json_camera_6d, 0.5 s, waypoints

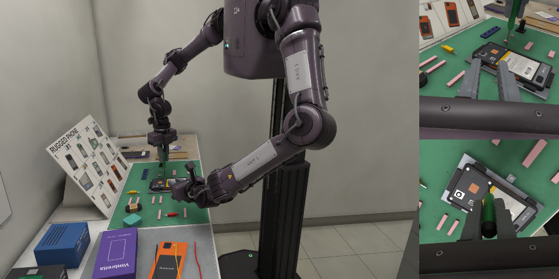R -188 80 1109, 0 94 34, 72 -24 65, 14. L -127 154 968, -58 -7 81, 80 -21 56, 20. Base. Camera 562, 0 -94 -34
{"right": {"position": [-0.188, 0.080, 1.109], "rotation": [-0.697, -0.244, 0.674, 0.717, -0.239, 0.655], "gripper": 0.014}, "left": {"position": [-0.127, 0.154, 0.968], "rotation": [-0.131, -0.975, -0.177, 0.801, -0.210, 0.560], "gripper": 0.020}, "base": [0.000, 0.000, 0.000]}

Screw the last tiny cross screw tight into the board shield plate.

{"right": {"position": [-0.187, 0.077, 1.110], "rotation": [-0.975, 0.078, -0.210, -0.224, -0.331, 0.916], "gripper": 0.000}, "left": {"position": [-0.126, 0.153, 0.969], "rotation": [-0.131, -0.975, -0.177, 0.801, -0.210, 0.560], "gripper": 0.020}, "base": [0.000, 0.000, 0.000]}
